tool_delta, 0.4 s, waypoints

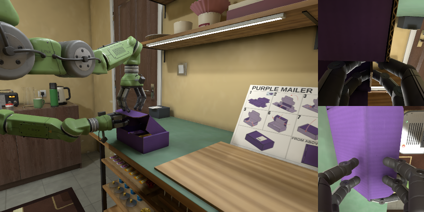R -116 134 773, 0 100 0, -76 0 -65, 40, tips 18 -28 146, 18 28 146, -18 28 146, -18 -28 146. L -156 193 843, 74 -6 67, -67 2 74, 0, tips 19 6 145, 18 -6 145, -18 -6 146, -18 6 146. Base. Camera 1136, 0 16 99, 100 -1 0

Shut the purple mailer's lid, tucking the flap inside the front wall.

R501500502500500500501t500499500i500500500m500500500r500500500 L501500500500500500500t501473482i499538472m499542466r499461471 B500500500
